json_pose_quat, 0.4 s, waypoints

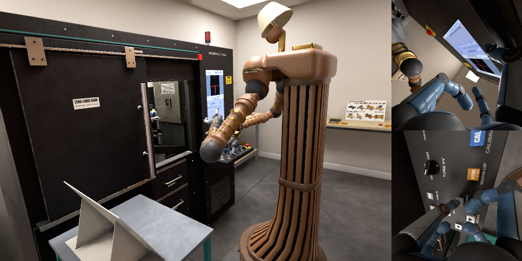R 551 -208 845, 37 0 -93, -66 71 -26, 18, tips 0 -3 180, 35 0 132, 0 34 132, -34 0 132. L 527 -18 1202, 50 -86 9, 87 50 -1, 150, tips 0 93 178, -26 0 113, 0 -77 179, -77 0 179. Base. Camera -427 1391 1492, 63 -74 -22, -77 -64 -5
{"right": {"position": [0.551, -0.208, 0.845], "rotation": [0.176, -0.377, 0.907, -0.073], "gripper": 0.018, "thumb": [0.000, -0.003, 0.180], "index": [0.035, 0.000, 0.132], "middle": [0.000, 0.034, 0.132], "ring": [-0.034, 0.000, 0.132]}, "left": {"position": [0.527, -0.018, 1.202], "rotation": [0.638, 0.336, 0.586, -0.371], "gripper": 0.150, "thumb": [0.000, 0.093, 0.178], "index": [-0.026, 0.000, 0.113], "middle": [0.000, -0.077, 0.179], "ring": [-0.077, 0.000, 0.179]}, "base": [0.000, 0.000, 0.000]}

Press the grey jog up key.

{"right": {"position": [0.551, -0.207, 0.849], "rotation": [0.176, -0.376, 0.907, -0.072], "gripper": 0.015, "thumb": [0.000, -0.001, 0.179], "ring": [-0.034, 0.000, 0.133]}, "left": {"position": [0.526, -0.018, 1.202], "gripper": 0.151, "thumb": [0.000, 0.092, 0.178], "index": [-0.026, 0.000, 0.114]}}
